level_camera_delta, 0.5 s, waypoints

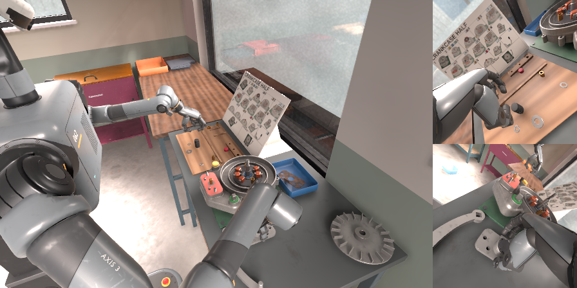R 80 674 465, 2 100 -1, -33 2 94, 56, tips 17 10 123, 27 83 125, 6 83 124, -13 41 66. L -151 596 962, -1 100 0, -97 -1 -23, 14, tips 17 -25 108, 26 -67 109, 6 -44 75, -13 -40 67. Base. Camera 702, -5 58 82, 100 8 0

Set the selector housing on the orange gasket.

R500500500500500500485t500508500i500492500m500492500r500500500 L500500500500500500501t500500500i500500500m500500500r500500500 B500500500
